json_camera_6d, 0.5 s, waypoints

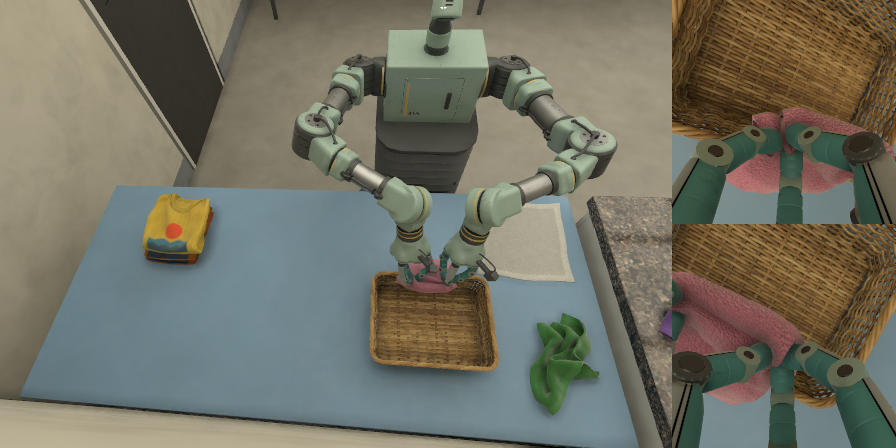R 190 138 918, 14 76 63, -98 2 19, 1, tips 0 -17 144, 7 -1 146, -3 0 145. L 290 141 908, -12 75 66, -61 47 -64, 5, tips 0 10 145, 3 -7 145, -14 -1 146. Base. Camera 1835, -7 -49 -87
{"right": {"position": [0.190, 0.138, 0.918], "rotation": [-0.129, 0.647, -0.752, -0.982, 0.023, 0.188], "gripper": 0.001, "thumb": [0.000, -0.017, 0.144], "index": [0.007, -0.001, 0.146], "middle": [-0.003, 0.000, 0.145]}, "left": {"position": [0.290, 0.141, 0.908], "rotation": [0.784, 0.474, -0.400, -0.609, 0.469, -0.639], "gripper": 0.005, "thumb": [0.000, 0.010, 0.145], "index": [0.003, -0.007, 0.145], "middle": [-0.014, -0.001, 0.146]}, "base": [0.000, 0.000, 0.000]}

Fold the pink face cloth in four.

{"right": {"position": [0.190, 0.151, 0.915], "rotation": [-0.131, 0.624, -0.770, -0.981, 0.029, 0.191], "gripper": 0.038, "thumb": [0.000, 0.010, 0.128], "index": [-0.031, -0.018, 0.110], "middle": [0.031, -0.018, 0.110]}, "left": {"position": [0.290, 0.155, 0.904], "rotation": [0.787, 0.459, -0.412, -0.605, 0.451, -0.656], "gripper": 0.038, "thumb": [0.000, -0.019, 0.124], "index": [-0.026, 0.016, 0.112], "middle": [0.026, 0.015, 0.111]}, "base": [0.000, 0.000, 0.000]}
